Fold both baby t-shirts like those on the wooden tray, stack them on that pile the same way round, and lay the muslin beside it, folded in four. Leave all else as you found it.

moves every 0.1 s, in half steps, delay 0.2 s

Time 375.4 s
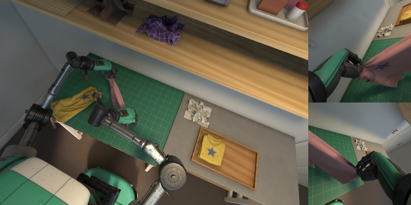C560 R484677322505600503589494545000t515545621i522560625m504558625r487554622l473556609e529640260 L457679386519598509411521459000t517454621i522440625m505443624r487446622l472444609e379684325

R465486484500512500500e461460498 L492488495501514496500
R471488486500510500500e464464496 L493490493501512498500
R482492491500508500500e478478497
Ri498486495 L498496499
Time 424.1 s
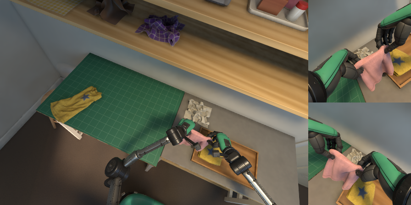C560 R597694304479595522524483596004t517542622i522561625m504561625r488554620l473557609e643657195 L571698315531595500445517418003t516458622i522440625m504440625r487444622l473443609e478704266

hold
hold
hold
hold
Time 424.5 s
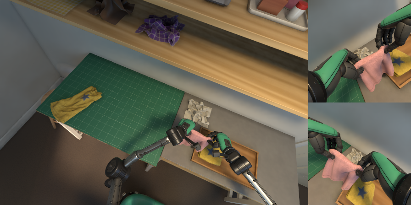C560 R596694304479595522524483596004t517542622i522561625m504561625r488554620l473557609e643657195 L571698316531595500446518418003t516458622i522440625m504440625r487444622l473443609e479704266

hold
hold
hold
hold
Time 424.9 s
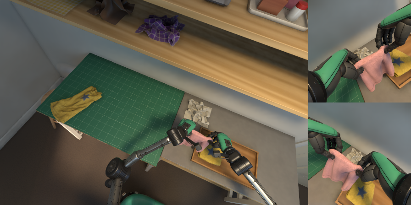C560 R597694304479595522524483596004t517542622i522561625m504561625r488554620l473557609e643657195 L571698315531595500445517418003t516458622i522440625m504440625r487444622l473443609e479704266

hold
hold
hold
hold
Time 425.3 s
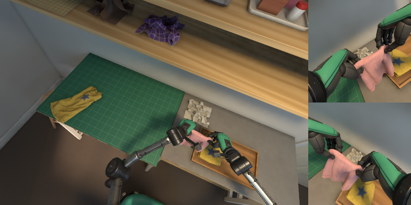C560 R597694304479595522524483596004t517542622i522561625m504561625r488554620l473557609e643657195 L571698315531595500445517418003t516458622i522440625m504440625r487444622l473443609e479704266

hold
hold
hold
L500498500
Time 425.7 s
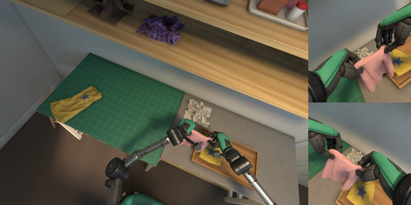C560 R597694304479595522524483596004t517542622i522561625m504561625r488554620l473557609e643657195 L571698315531595500445517418003t516458622i522440625m504440625r487444622l473443609e479704266

R507494500503500499500 L507494500501500498500
R516490501506500499500 L516490501504500498500
R522488503506500499500 L521488501507500497500
R525488502508498498500 L523486501508498495500
R527486503508498498500 L526484505508498495500
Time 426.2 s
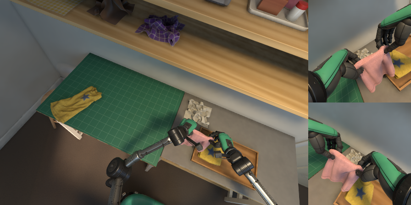C560 R599692304480595524524481595004t517542622i522561625m504561625r488554620l473557609e644657194 L573697316532595501446519418003t516458622i522440625m504440625r487444622l473443609e480704266

R529486502508500498500 L528484504508498495500
R533486505511500498500i498485495 L531486504509500494500
R536488504511500498500 L533488505510500492500
R537490505511500498500i499485495 L536490507510500492500
